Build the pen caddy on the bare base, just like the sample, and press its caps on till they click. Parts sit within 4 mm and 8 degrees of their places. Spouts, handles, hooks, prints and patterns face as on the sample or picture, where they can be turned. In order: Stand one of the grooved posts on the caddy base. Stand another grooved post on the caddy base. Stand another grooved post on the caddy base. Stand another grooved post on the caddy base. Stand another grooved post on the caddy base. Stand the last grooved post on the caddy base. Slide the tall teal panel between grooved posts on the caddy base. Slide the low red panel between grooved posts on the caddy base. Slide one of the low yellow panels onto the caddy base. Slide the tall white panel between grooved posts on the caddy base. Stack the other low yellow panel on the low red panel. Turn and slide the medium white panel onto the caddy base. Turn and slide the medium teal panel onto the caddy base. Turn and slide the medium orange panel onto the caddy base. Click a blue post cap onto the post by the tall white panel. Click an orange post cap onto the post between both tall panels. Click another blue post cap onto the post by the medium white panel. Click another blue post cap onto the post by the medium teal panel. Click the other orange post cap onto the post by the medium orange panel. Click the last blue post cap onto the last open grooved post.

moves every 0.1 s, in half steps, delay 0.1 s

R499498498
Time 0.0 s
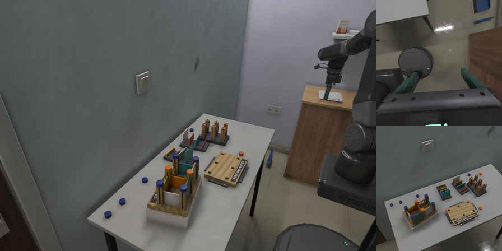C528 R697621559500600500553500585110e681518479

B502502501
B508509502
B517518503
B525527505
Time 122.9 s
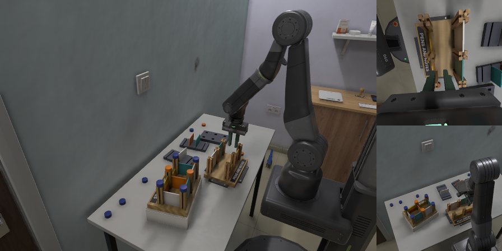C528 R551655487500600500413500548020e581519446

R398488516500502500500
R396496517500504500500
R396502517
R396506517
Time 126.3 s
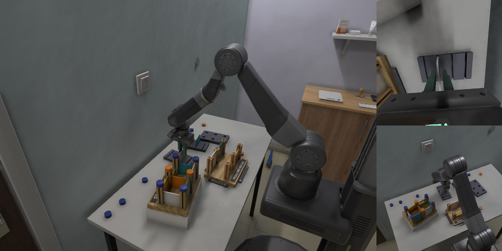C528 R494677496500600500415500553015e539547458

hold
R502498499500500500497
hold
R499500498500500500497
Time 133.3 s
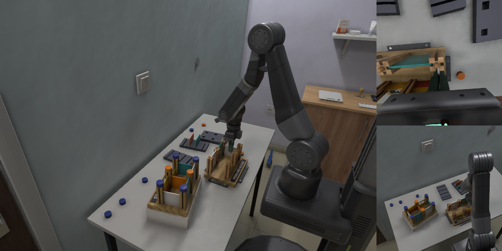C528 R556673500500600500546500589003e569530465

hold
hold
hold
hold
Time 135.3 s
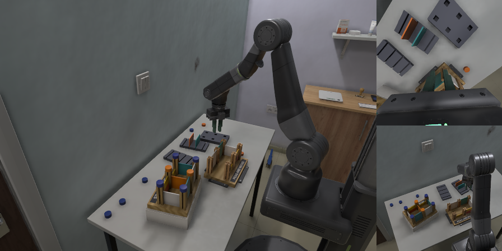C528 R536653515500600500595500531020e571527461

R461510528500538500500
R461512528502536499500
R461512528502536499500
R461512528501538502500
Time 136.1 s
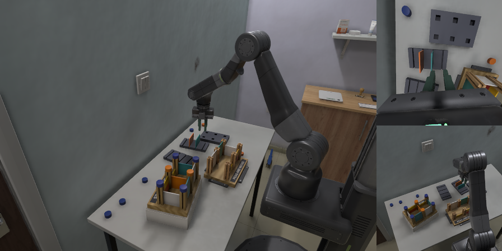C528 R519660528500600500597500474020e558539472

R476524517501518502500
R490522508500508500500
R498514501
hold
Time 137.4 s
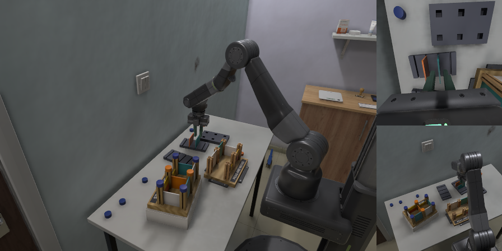C528 R515673530500600499594500465020e551548477

R501522497
R501514497
hold
hold
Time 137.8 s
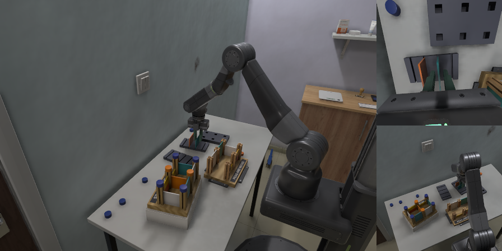C528 R515677530500600500594500465020e549550478

hold
R502500499502500499495
hold
hold
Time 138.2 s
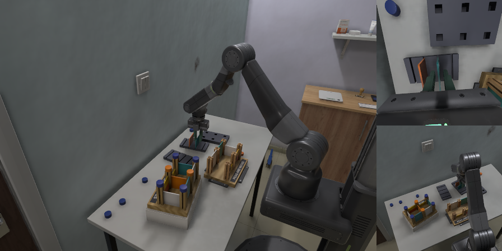C528 R515677530500600500594500465020e549550478

R499498498
R499498498501500502495
hold
R501498497500500500497
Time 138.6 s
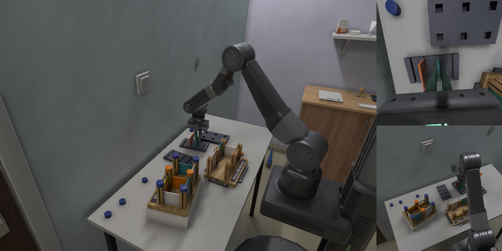C528 R515677530500600500594500465011e549550478

R501498497
R502498499500500500497
R502498499
hold
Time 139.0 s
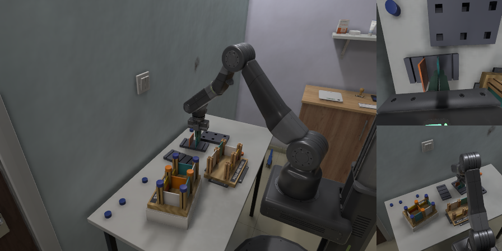C528 R515677530500600500594500465003e549549478

hold
R501492497
R501480497500500500505
R501466497
R502454495500496500500
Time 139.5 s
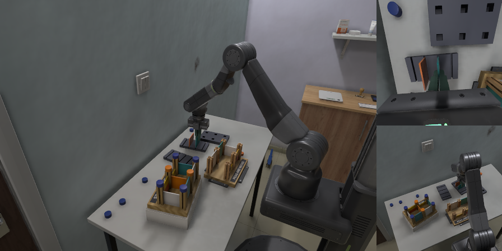C528 R515675530500600500594500465003e550548478

R505446483500488500500
R509442470500476500500
R513444457500468500500
R516452450500464500500
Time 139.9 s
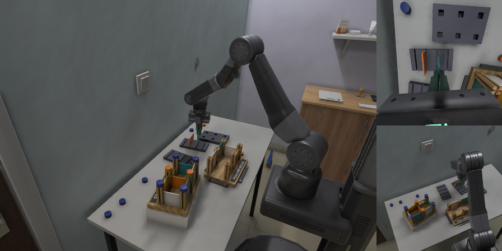C528 R516663525500600500598500478003e555541472

R519460445500464500500
R518466441499464498500
R519468438499464498500
R521472438498464501500
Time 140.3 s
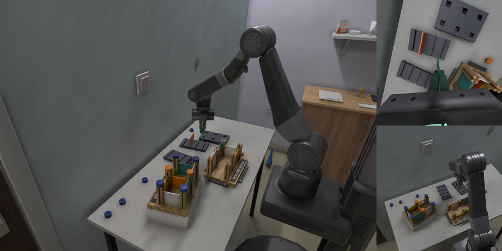C528 R520654512500600501600500509003e563531460

R521476438498464501500
R520478436500464500500
R520478436500464500500
R522476435500464500500
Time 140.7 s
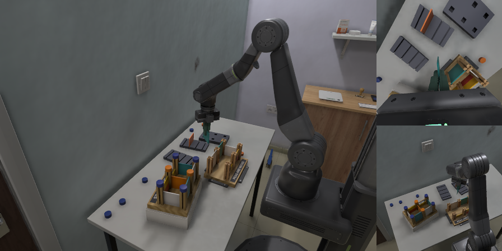C528 R525649498500600500593500537003e570524450

R522478435500464500500
R520478436500464500500
R520480436499464498500
R520480436497464499500
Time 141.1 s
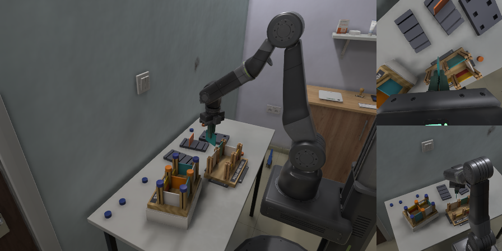C528 R529644484500600501579499561003e578519441

R520482436498464501500
R521486433500464500500
R521496433500464500500
R521506438500466500500
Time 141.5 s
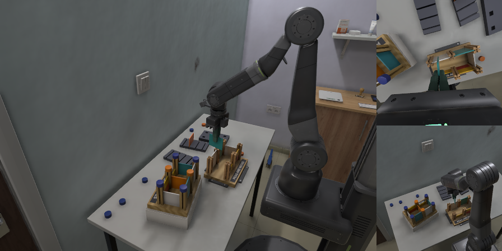C528 R534642469500600501559500580003e587516433

R516518450498474501500
R510530469498484501500
R504532486
R501528496500498500500
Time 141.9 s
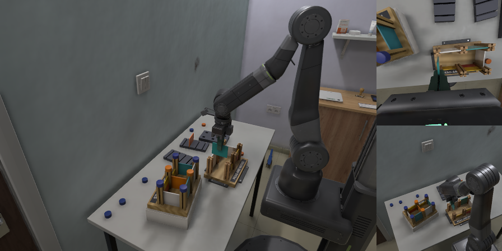C528 R536647462500600500548500588003e587516432

R500518500
hold
hold
R502498499
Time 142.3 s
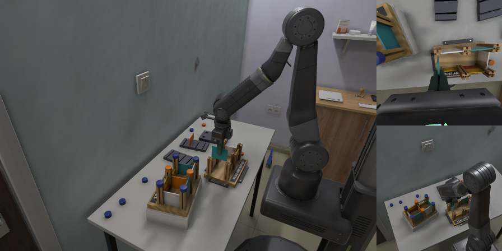C528 R536650461500600500548500588003e583517432

hold
hold
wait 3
R502504499
R502508499
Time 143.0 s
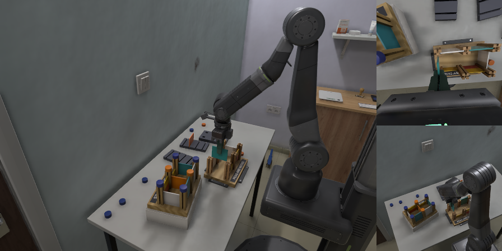C528 R536650461500600500548500588003e583517432

R500510500
R500508500
R502508499
R502508499
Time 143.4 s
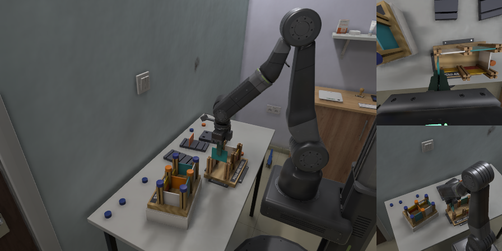C528 R536652461500600500548500588003e582518433

hold
hold
hold
R502510499
R502522499
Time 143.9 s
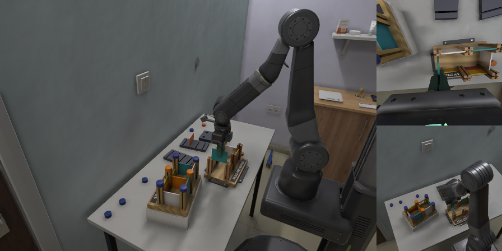C528 R536653461500600500548500588003e580518433

R500536500
R500548500
R500552500
R502552499
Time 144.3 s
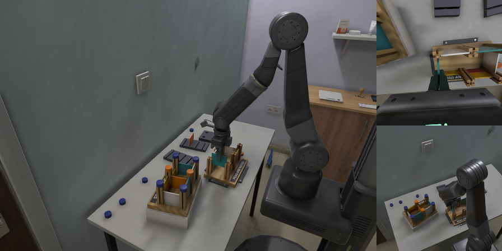C528 R536660461500600500548500588003e572521435

R502546499
R502538499
R503528501
R501518502
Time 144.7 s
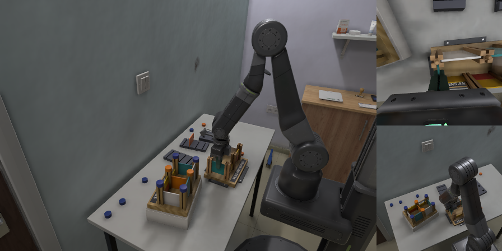C528 R536672461500600500548500588003e559527438

hold
R502500499
hold
hold
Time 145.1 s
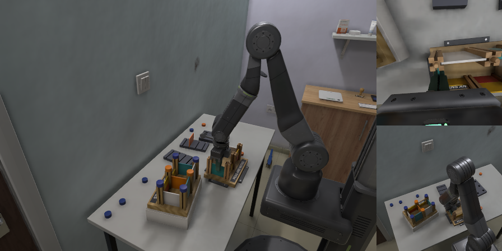C528 R536673461500600500548500588003e558528439

R502498499500500500517
hold
hold
R500500500
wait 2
R502496499
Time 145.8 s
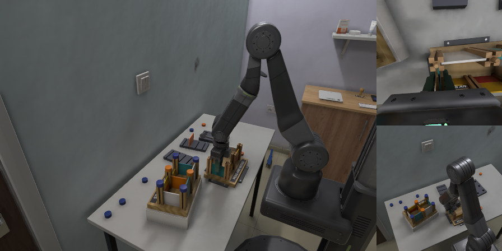C528 R536673461500600500548500588020e558528439

R502486499
R502470499
R499444504500504500500
R497426510500512500500
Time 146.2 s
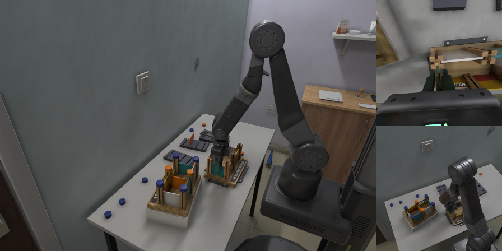C528 R536669461500600500548500588020e566524437

R493426522500522500500
R487438536500532500500
R480456551500538500500
R475472562500538500500
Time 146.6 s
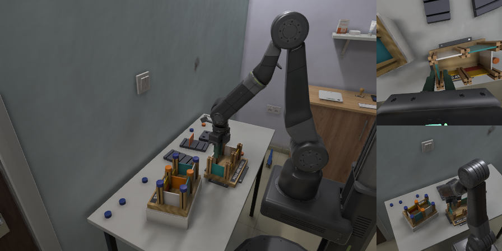C528 R533654468499600500564500577020e577519437

R472486567500538500500
R471496569500538500500
R471502569500536500500
R473506569502536499500
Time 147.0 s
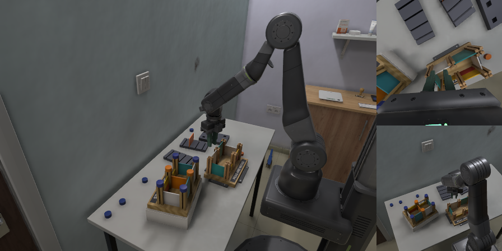C528 R527651483500600500584500555020e571522445

R473508569502538499500
R472510567500538500500
R472510567500538500500
R472510567500538500500
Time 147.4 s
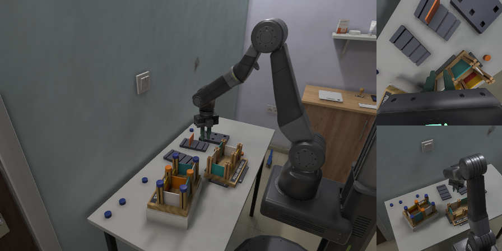C528 R521653498500600499596500529020e564528454

R473510569503536501500
R473510569503536501500
R472510567501538502500
R472512567500538500500
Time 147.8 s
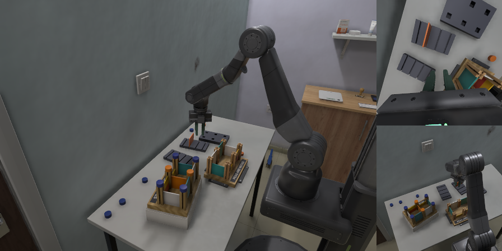C528 R514656513500600500600500500020e558535463

R474514566500538500500
R474516564502536499500
R477520557503528501500
R482524544501520502500
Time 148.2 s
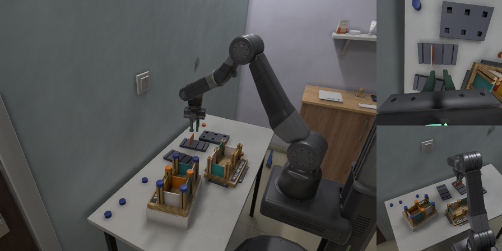C528 R508659528501600500596499473020e552543472

R490522527
R497520510
R500512500
hold
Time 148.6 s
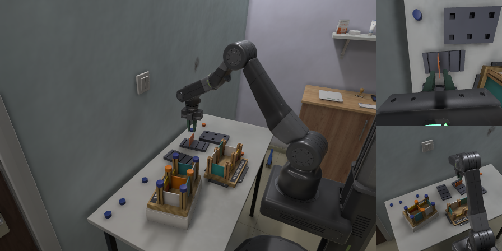C528 R506664533500600500594500467020e550548476

hold
hold
R499506498500502500500
R499518498
R499532498
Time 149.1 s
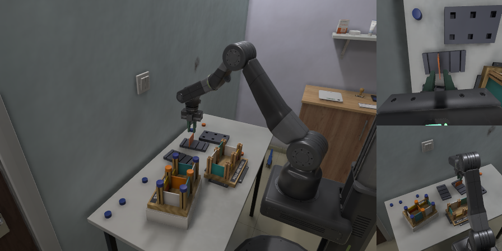C528 R506666533500600500594500466020e549549476

R501540497
R501538497
R501530497
R501522497
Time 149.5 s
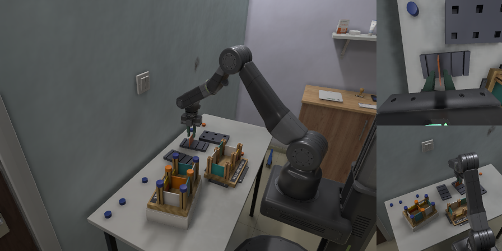C528 R506674533500600500594500466020e546553479

R501514497
R502506499
hold
hold
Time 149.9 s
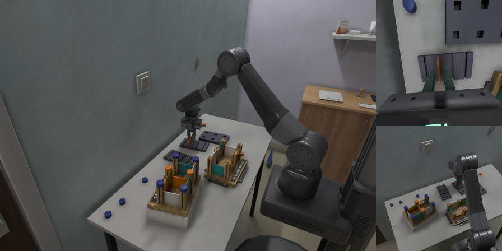C528 R506677533500600500594500466020e545554479

hold
R499498498500500500495
hold
hold
hold
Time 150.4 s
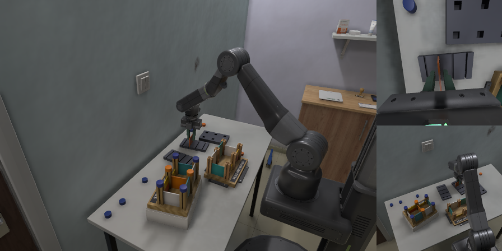C528 R506677533500600500594500466020e545554479

hold
R502498499502500499495
hold
R501498497500500500497
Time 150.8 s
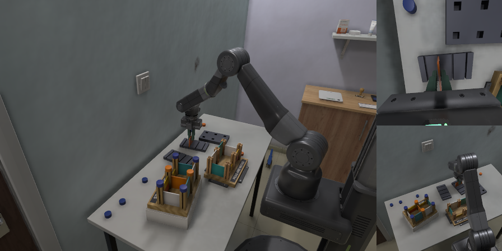C528 R506677533500600500594500466010e545554479

hold
R501498497500500500497
hold
hold
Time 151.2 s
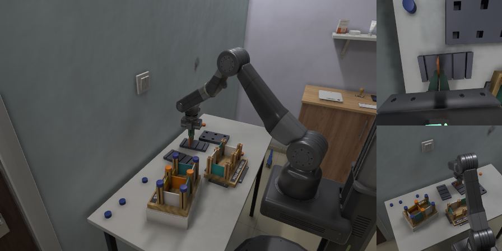C528 R506677533500600500594500466003e545554479

R500492500501500502505
R502480499
R503466497
R504456492500498500500
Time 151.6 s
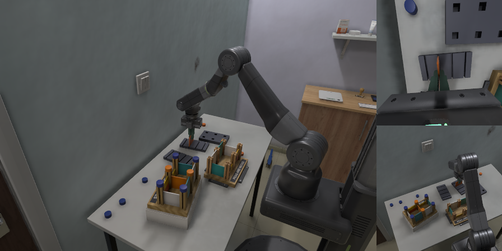C528 R506675533500600500594500466003e546553479

R511450483499488498500
R521448474500476500500
R528452465500468500500
R531458460500464500500
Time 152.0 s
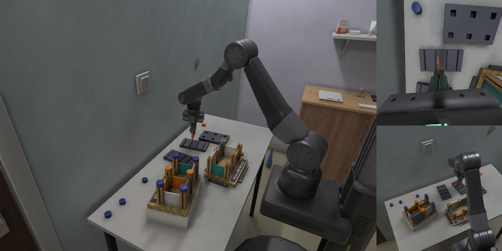C528 R510663528500600500598500481003e553543472

R531464455499464498500
R535466454499464498500
R537470453500464500500
R537472453500464500500
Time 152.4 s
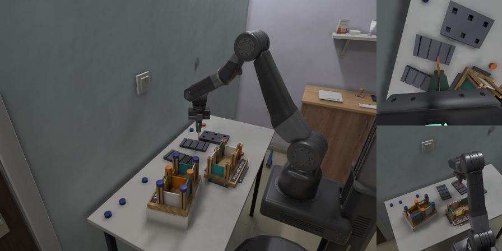C528 R517656518500600500600500510003e560534464

R536474452500464500500
R536474452500464500500
R536476452500464500500
R537476453499464498500
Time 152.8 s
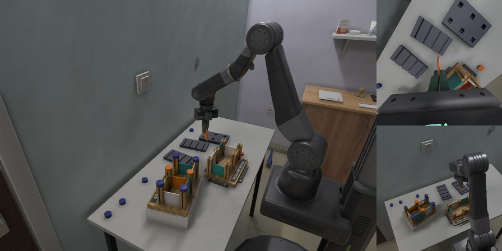C528 R525650508500600501593500537003e568527456

R539476453499466498500
R538476451498466501500
R538476451498464501500
R538478451500464500500
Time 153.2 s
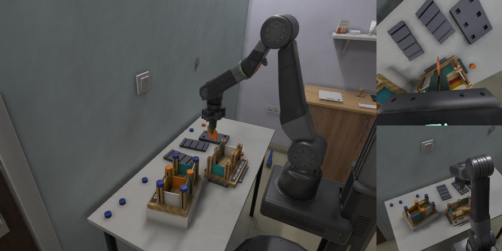C528 R533645497500600500580500561003e577521448

R538482451500464500500
R537484449500464500500
R538492451499466498500
R538504451499466498500
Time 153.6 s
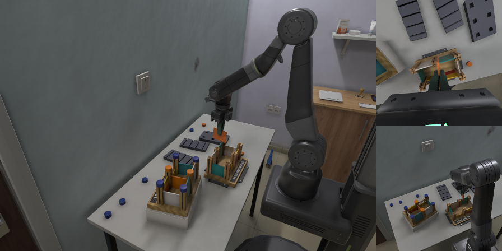C528 R540642488500600500563500578003e584518442

R531516460500472500500
R521526476500484500500
R509530489500492500500
R502528495
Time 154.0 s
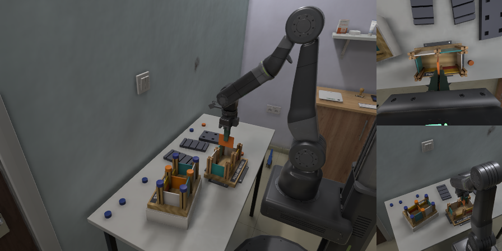C528 R546646481500600500548500588003e588517438

R502518499
hold
hold
hold
hold
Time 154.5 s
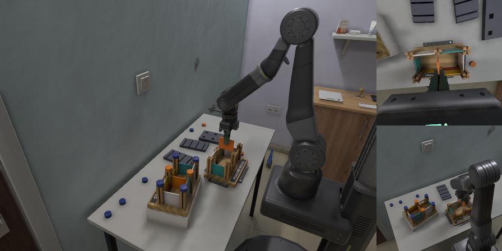C528 R546650480500600500548500588003e585517440

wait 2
R500504500
R500510500
R502510499
R502508499
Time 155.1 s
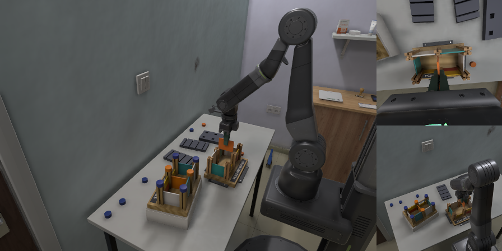C528 R546651481500600500548500588003e583518441

R501506497
R499506498
R500504500
hold
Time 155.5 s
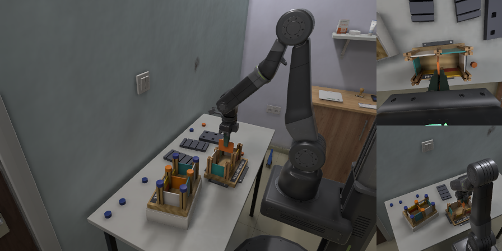C528 R546653480500600500548500588003e582518441

hold
hold
R502510499
R502522499
R500536500
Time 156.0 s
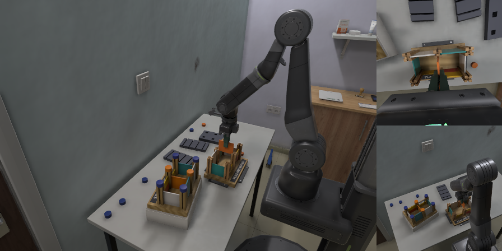C528 R546655480500600500548500588003e580519443

R500546500
R499552498
R501552497
R502548499
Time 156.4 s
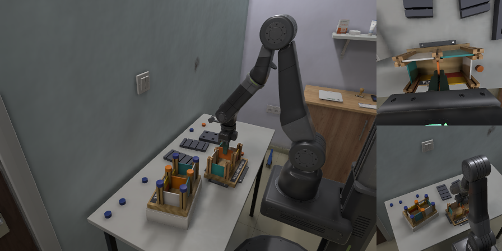C528 R546665480500600500548500588003e572523447

R500540500
R500528500
R502516499
R502506499
